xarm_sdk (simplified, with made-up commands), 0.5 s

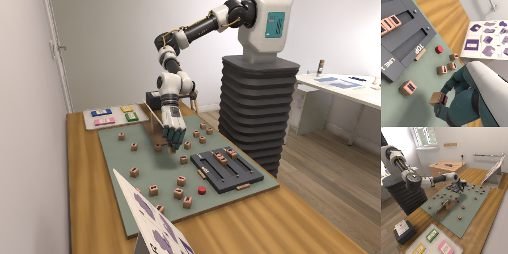R 404 -556 95, 6 -25 -97, 98 22 0, 9, tips 15 30 124, 16 63 125, 6 45 62, -10 42 56, -22 41 51. Base. Camera 1138 -700 534, -86 25 -44, 27 96 2
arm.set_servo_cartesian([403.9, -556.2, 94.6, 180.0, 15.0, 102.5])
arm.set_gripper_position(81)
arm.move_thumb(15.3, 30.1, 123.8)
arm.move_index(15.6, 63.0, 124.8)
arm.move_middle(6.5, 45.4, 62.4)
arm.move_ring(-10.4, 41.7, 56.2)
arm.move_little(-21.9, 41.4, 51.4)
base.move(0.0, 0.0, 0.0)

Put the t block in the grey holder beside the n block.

arm.set_servo_cartesian([434.9, -487.3, 93.7, 180.0, 15.1, 136.2])
arm.set_gripper_position(0)
arm.move_thumb(16.9, 41.5, 119.9)
arm.move_index(17.4, 51.0, 121.0)
arm.move_middle(6.5, 45.6, 62.4)
arm.move_ring(-10.5, 42.7, 55.7)
arm.move_little(-21.5, 41.4, 51.2)
